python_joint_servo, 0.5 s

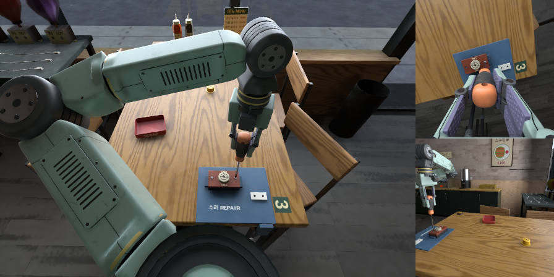R joints -53 103 66 131 65 99 -66, 540 -89 209, 0 0 -100, -29 -96 0, 31. Torso joints 602. Base. Head 0 50. Camera 233 0 598, 64 0 -77, 0 -100 0
arm.servo_j([-0.924, 1.797, 1.156, 2.280, 1.126, 1.722, -1.149])
arm.gripper.move(0.031)
torso.move(0.602)
base.move(0.000, 0.000, 0.000)
head.move(0.001, 0.872)

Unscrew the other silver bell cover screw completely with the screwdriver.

arm.servo_j([-0.911, 1.785, 1.151, 2.280, 1.131, 1.734, -0.004])
arm.gripper.move(0.022)
